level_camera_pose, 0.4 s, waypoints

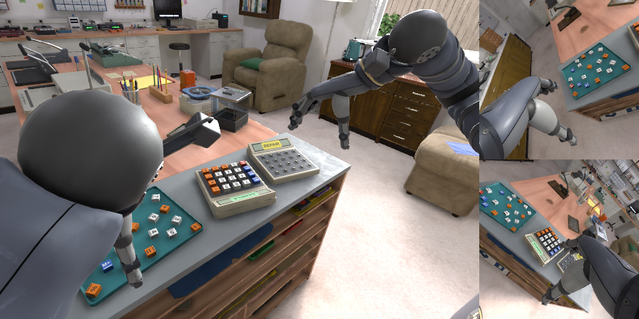R 177 236 474, 0 100 0, -76 0 65, 96, tips 15 -12 123, 21 106 124, 4 106 125, -13 107 122, -28 104 102. L -149 279 209, 0 100 0, 76 0 -65, 96, tips 15 12 123, 21 -106 124, 4 -106 125, -13 -107 122, -28 -104 102. Base. Camera 534, 3 55 84, 100 -6 0
R544559368500600500424500565096t500500500i500500500m500500500r500500500l500500500 L463570302500600500576500435096t500500500i500500500m500500500r500500500l500500500 B500500500

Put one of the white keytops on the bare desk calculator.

R543559368500600500424500565096 L462570302500600500576500435096 B529502590
